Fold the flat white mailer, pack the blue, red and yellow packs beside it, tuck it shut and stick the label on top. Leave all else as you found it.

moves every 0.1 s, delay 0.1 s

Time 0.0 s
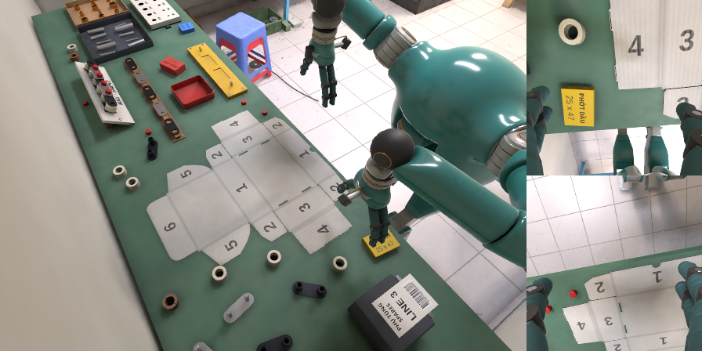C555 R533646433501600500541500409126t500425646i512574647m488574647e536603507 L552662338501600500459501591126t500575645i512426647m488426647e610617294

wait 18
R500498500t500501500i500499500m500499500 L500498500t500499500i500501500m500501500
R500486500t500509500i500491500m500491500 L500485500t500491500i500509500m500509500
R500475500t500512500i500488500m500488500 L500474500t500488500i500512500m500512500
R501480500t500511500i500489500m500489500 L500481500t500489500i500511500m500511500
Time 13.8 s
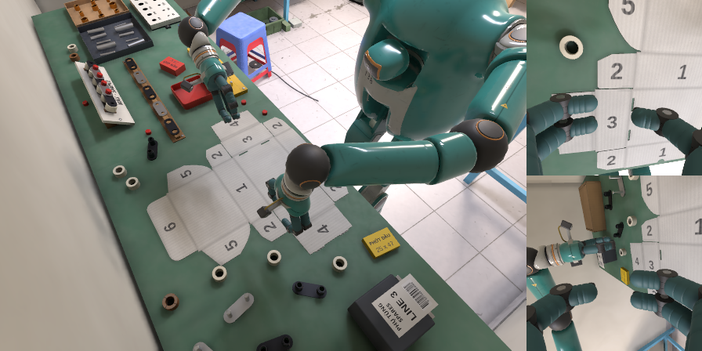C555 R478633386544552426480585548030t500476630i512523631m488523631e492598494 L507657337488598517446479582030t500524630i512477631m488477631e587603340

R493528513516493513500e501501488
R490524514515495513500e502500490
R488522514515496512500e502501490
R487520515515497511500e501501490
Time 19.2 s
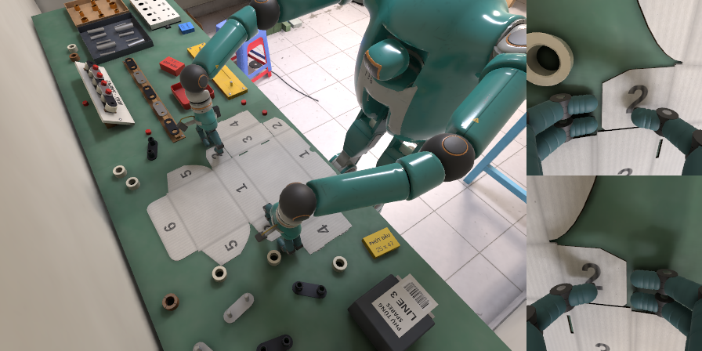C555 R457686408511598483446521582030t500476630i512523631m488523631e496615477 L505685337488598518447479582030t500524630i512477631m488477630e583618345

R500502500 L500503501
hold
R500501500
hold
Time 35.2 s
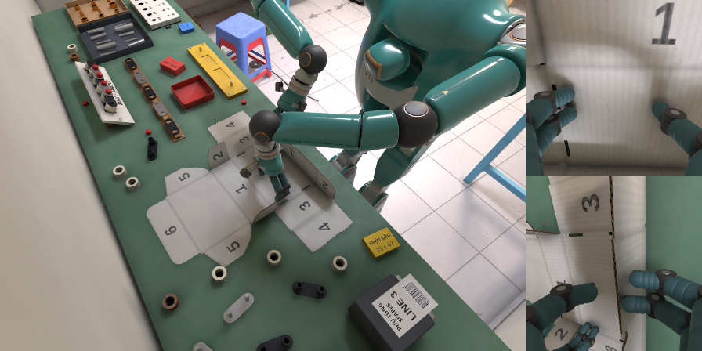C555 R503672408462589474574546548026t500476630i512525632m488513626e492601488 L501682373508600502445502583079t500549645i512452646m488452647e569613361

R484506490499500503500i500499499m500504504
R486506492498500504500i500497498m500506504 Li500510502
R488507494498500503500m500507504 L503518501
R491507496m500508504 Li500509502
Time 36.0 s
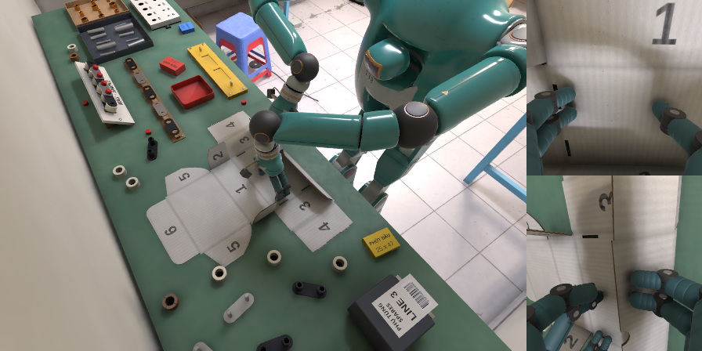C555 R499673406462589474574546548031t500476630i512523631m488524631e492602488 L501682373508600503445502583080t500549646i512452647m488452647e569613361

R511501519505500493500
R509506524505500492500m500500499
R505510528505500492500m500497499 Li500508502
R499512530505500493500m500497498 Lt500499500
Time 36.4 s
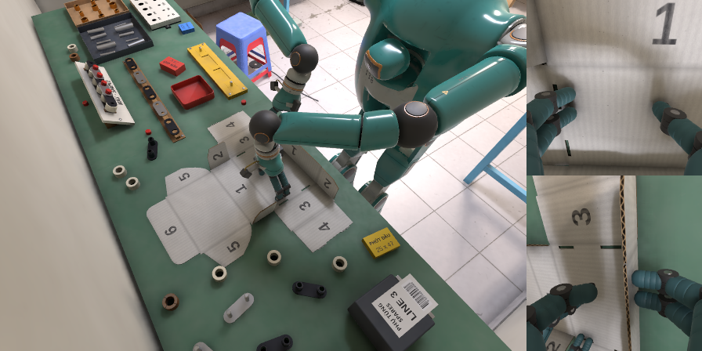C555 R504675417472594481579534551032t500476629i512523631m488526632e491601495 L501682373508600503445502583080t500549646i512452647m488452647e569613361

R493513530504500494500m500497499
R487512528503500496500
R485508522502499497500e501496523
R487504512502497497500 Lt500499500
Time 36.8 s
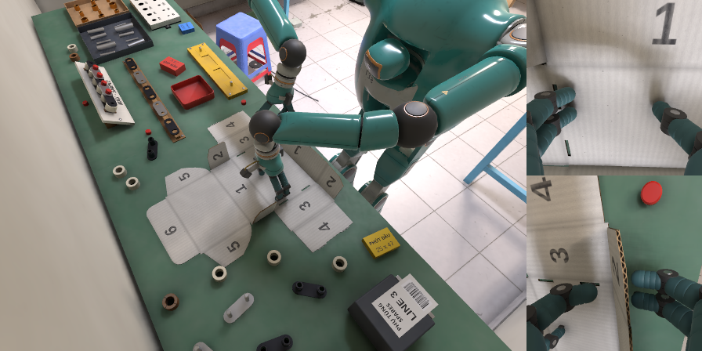C555 R500679429478596485581527553030t500476630i512523631m488523631e491600506 L501682373508600502445502583080t500549645i512452647m488452647e569613361

R488501503503493497500
R489500496504485496500
R490498490504479496500
R492497487505476496500 Lt500499500
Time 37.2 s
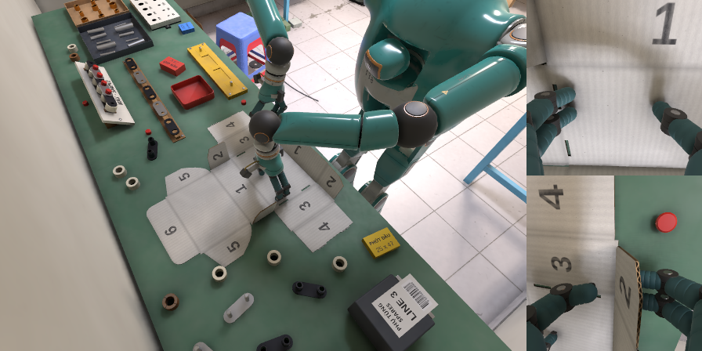C555 R496679428486598486569520569030t500476630i512523631m488523631e491599508 L501682373508600502445502583080t500549645i512452647m488452647e569613361

R493497485506475496500 Li500508501
R495498484506475496500
R497498484506475497500 L503517501
R499498484507475498500 Li500508502
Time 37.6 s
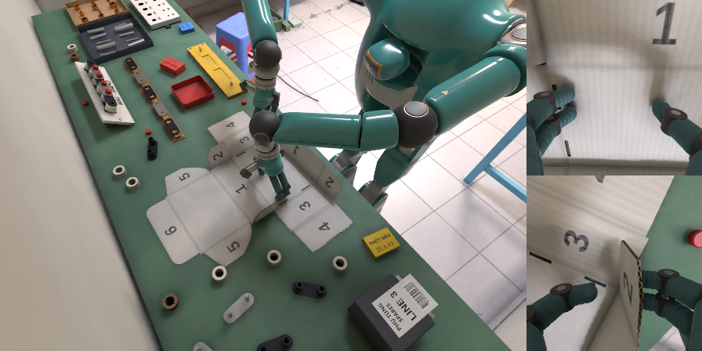C555 R495677423496600491540510591031t500476630i512524631m488524631e491599500 L501682373508600503445502583080t500549645i512452646m488452647e569613361

R501498483507475499500
R503499483506475499500i500498499m500498499 L503517501
R505499483504475500500i500499500
R507499484502475501500m500496498
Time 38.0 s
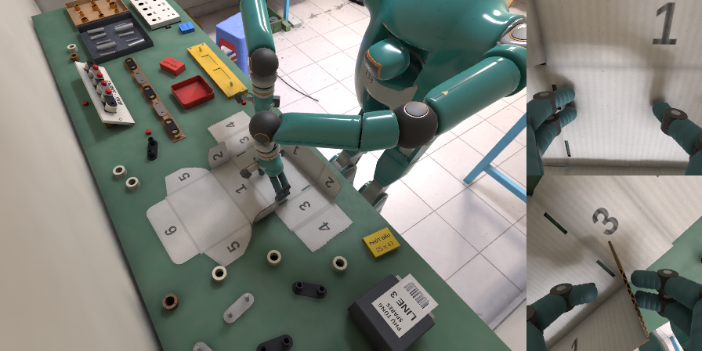C555 R496676416499600499503501600031t500476630i512523630m488526632e492599490 L501682373508600503445502583080t500549645i512452646m488452647e569613361

R509500485500475501500m500495498 Lt500499501i500508503
R510500486500475500500
R512501487501476500500m500494498e502498487
R513502490501477500500m500495498
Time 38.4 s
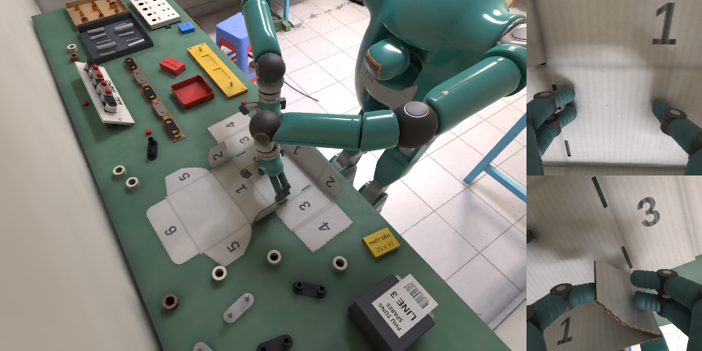C555 R501676411499600499466501594030t500476630i512523631m488523631e493599484 L501682373508600503445502583080t500549646i512452646m488452647e569613361

R513503492500477500500m500496498
R512503494500478500500
R512503495500480500500
R510503496500483500500m500499500 L503518501
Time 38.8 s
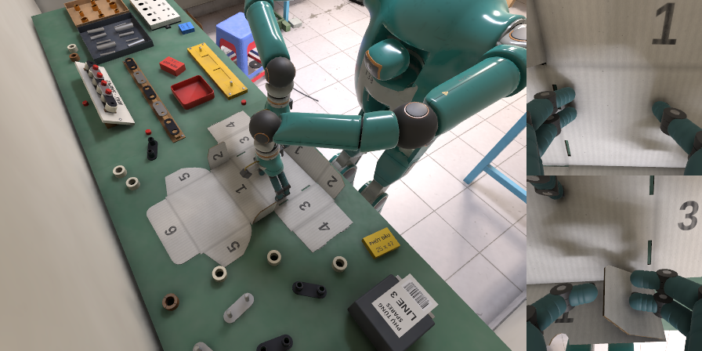C555 R507676408500600499437501578029t500476630i512523631m488521629e494600481 L501682373508600503445502583080t500549646i512452646m488452647e569613361

R504502498500493500500
R491500501500512500500
R480499505500528500500m500500501
R476499510500536499500m500501501 Li500507503
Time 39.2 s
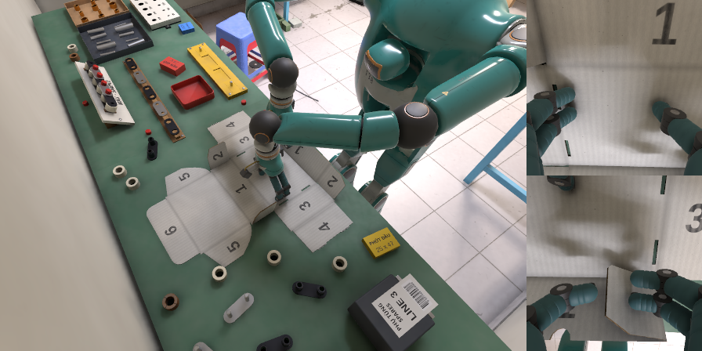C555 R504676409499600499448501585029t500476630i512523631m488521630e493600482 L501682373508600503445502583080t500549646i512452646m488452647e569613361

R480500510500532499500
R489501505500518499500m500502501
hold
hold
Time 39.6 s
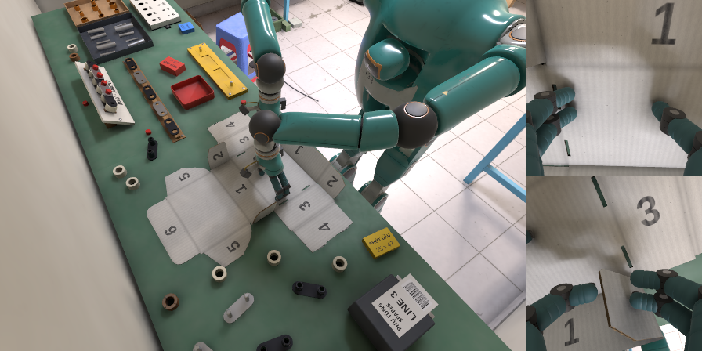C555 R500676412500600499476501597029t500476630i512523631m488522631e493600486 L501682373508600503445502583079t500549646i512452647m488452647e569613361

Rm500501500 Lt500500499
hold
R498501499
R497502498
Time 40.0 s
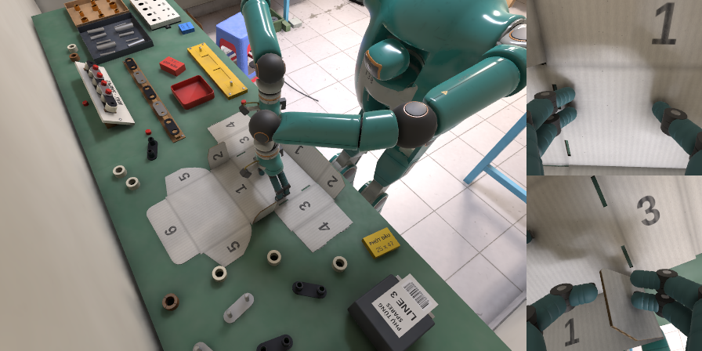C555 R500676412500600499475501597030t500476630i512523631m488523631e493600486 L501682373508600502445503583080t500549645i512452647m488452647e569613361

Lt500500501i500507502
hold
hold
R499494500 Li500507502
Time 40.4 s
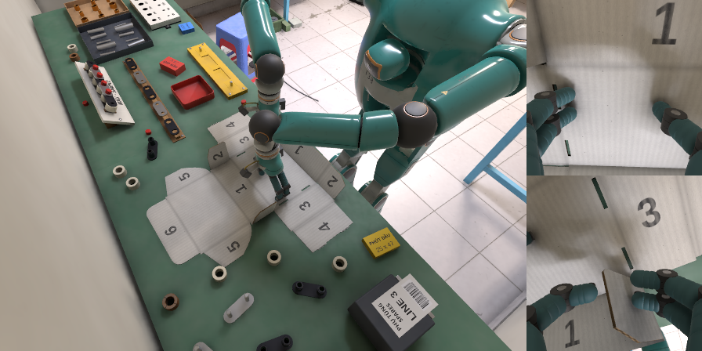C555 R499676412500600499475501597030t500476630i512523631m488524631e493600485 L501682373508600502445502583080t500549645i512452647m488452647e569613361

R497484502m500499500
R492475506499498500500
R486473512498495499500
R475482521495491498500e498489534
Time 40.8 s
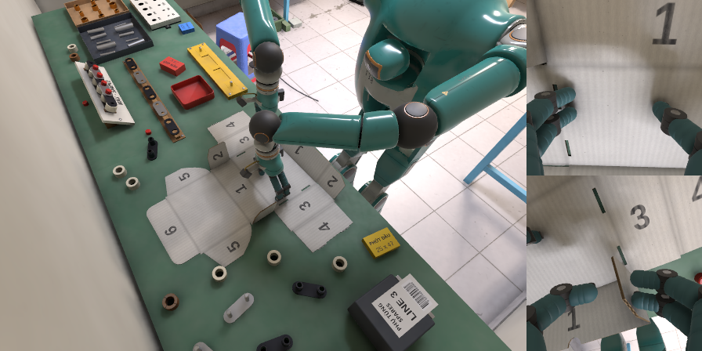C555 R496666415500600497472503596030t500476630i512523631m488523631e492595491 L501682373508600502445502583080t500549645i512452647m488452647e569613361

R465495529493487497500
R459505534492484496500
R457512535491484496500 Li500506502
R462519533493488497500
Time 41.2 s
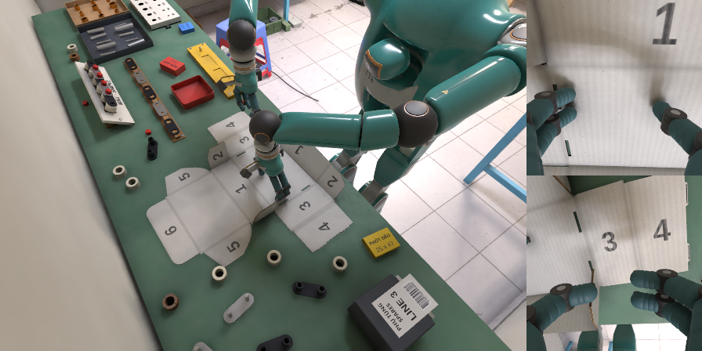C555 R480666429507599485453517586030t500476630i512523631m488523631e492596510 L501682373508600503445502583080t500549645i512452646m488452647e569613361

R469527531496492498500
R477532524498495499500
R485532517
R491528509
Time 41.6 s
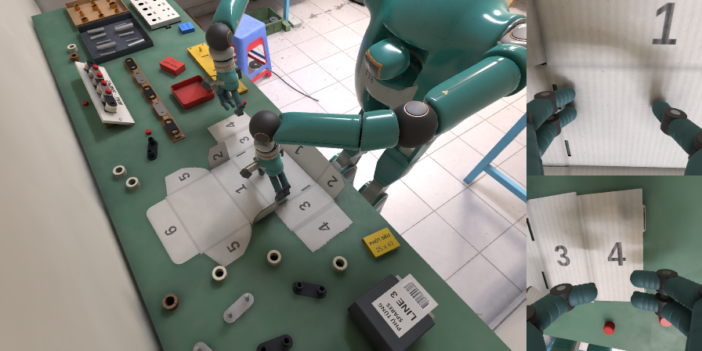C555 R471679440511598481446522581030t500476630i512523631m488523631e493603518 L501682373508600503445502583080t500549645i512452646m488452647e569613361

R495524503 Li500506502
R499517499
R499511499
R499506499
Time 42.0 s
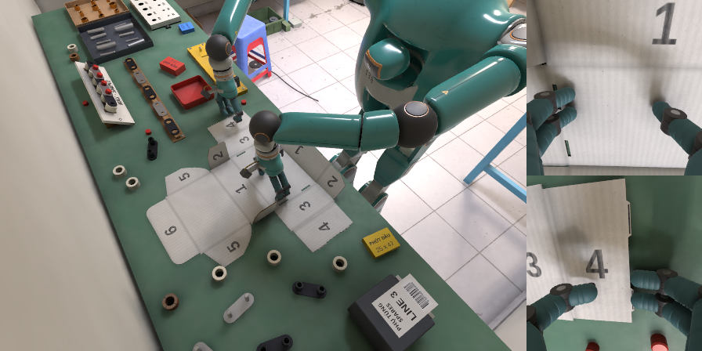C555 R470686441510598481446521582030t500476630i512523631m488523631e493607517 L501682373508600503445502583080t500549645i512452646m488452647e569613361

hold
hold
R495501498500497499500
R490501496500495499500
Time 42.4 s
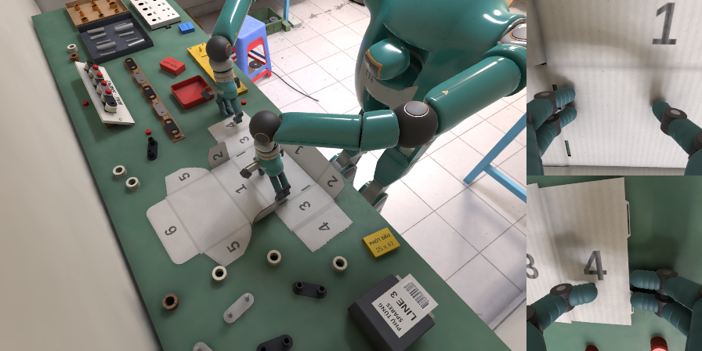C555 R469686441511598482445521581030t500476630i512523631m488522630e493607517 L501682373508600503445502583080t500549645i512452646m488452647e569613361

R488501495500497500500
R490502494
hold
hold
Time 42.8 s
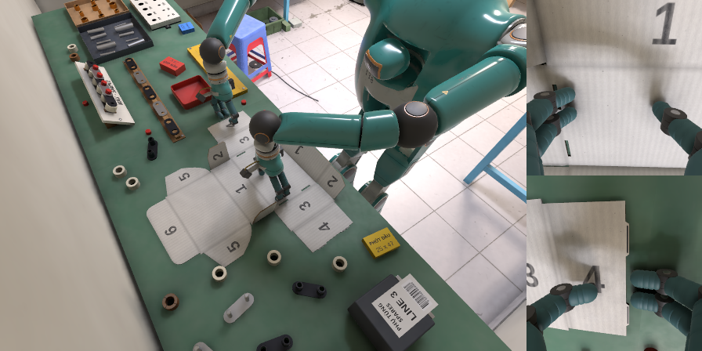C555 R466687439512598482443522579030t500476630i512523631m488523631e492608513 L501682373508600503445502583080t500549645i512452646m488452647e569613361

R498501499
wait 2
R499502499 Li500505503
R499503499
R499504499
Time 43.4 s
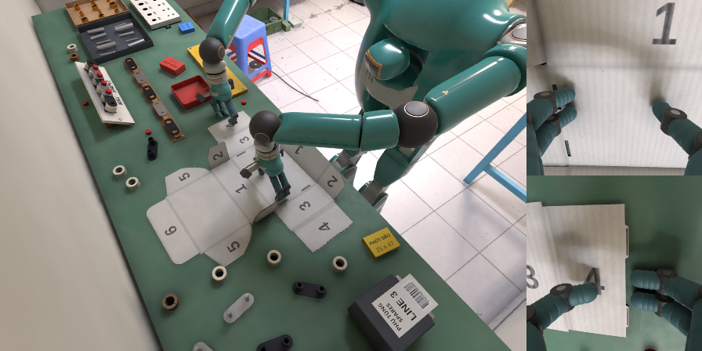C555 R466687439511598482443522579030t500476630i512523631m488523631e492608513 L501682373508600503445502583080t500549646i512452646m488452647e569613361

R499504498
Lt500501500
Ri500501500
Rm500501501
Li500505502
hold
Rm500502501
R500503499500499500500
R500503499500494500500
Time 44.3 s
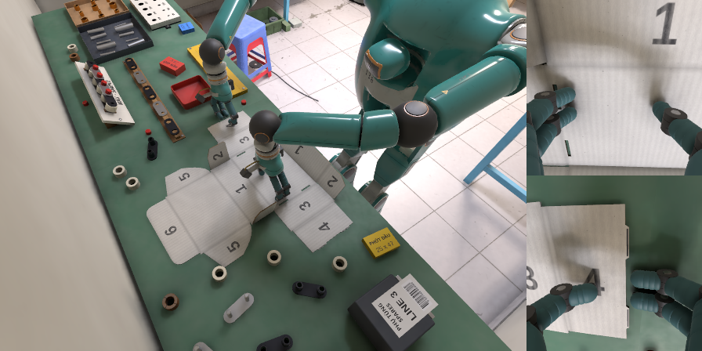C555 R466687439511598482443521579030t500476630i512523630m488523630e492608513 L501682373508600502445502583080t500549645i512452646m488452647e569613361

R501504500500489499500
R501503500500486499500m500502502
R502503500500487500500
R502503498500492500500
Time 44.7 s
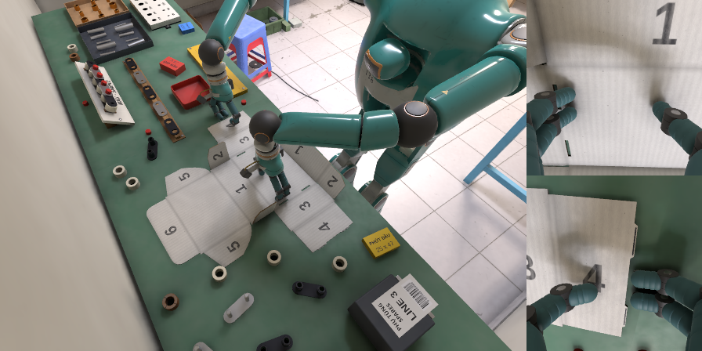C555 R467687439514598484431521569030t500476630i512523630m488522630e492609512 L501682373508600503445502583080t500549645i512452646m488452647e569613361

R502504496
R502504494
R503504494 Li500504502
R498501499500500500500m500501502
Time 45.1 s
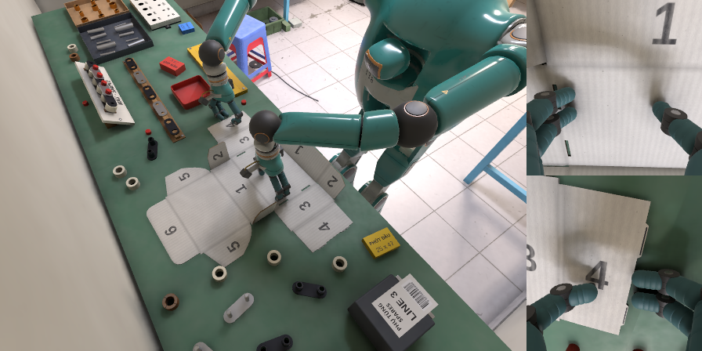C555 R467687438514598485428520566031t500476630i512525631m488524630e492609511 L501682373508600502445502583080t500549645i512452646m488452647e569613361

R498503500i500497500
Ri500497500 Lt500501501
hold
hold
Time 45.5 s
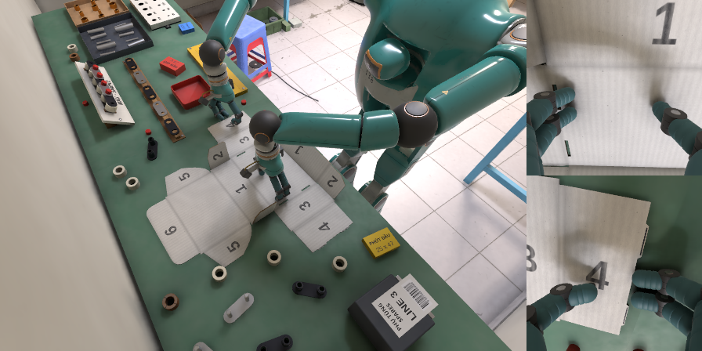C555 R467687439514598485428520566031t500476630i512524631m488523631e492609512 L501682373508600503445502583080t500549646i512452646m488452647e569613361

hold
R500504498500499499500
R501505496499498499500i500497499 Li500504503
R503505495497498500500 Lt500501500
R503504495495499502500
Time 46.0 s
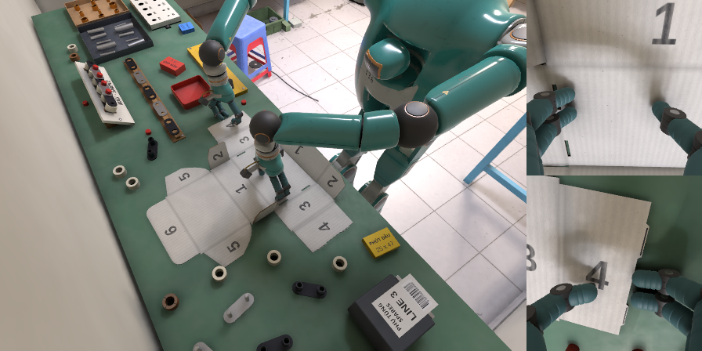C555 R467687439514598485427520565031t500476630i512525631m488523631e492609512 L501682373508600503445502583080t500549646i512452646m488452647e569613361

R503504495493499505500
R503503495490499507500i500495499
R502502496488500509500
R502501495487501510500i500493498m500501502 Lt500502500
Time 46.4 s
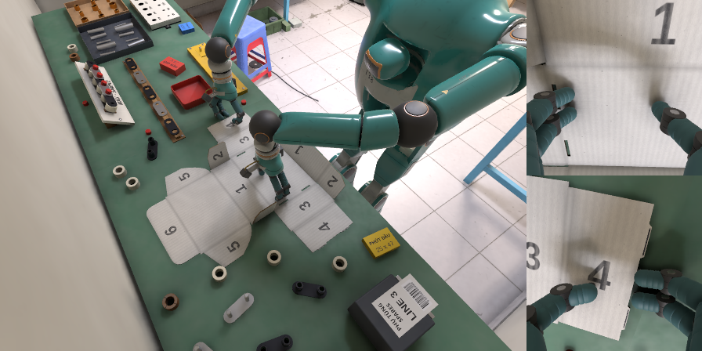C555 R468686438504597474425520563032t500476630i512527632m488523630e494608521 L501682373508600503445502583079t500548646i512452647m488452647e569613361

R502500494488504509500i500492497
R501500492491509507500i500491497
R501500491494515504500 Li500505502
R500501490496518502500i500491497
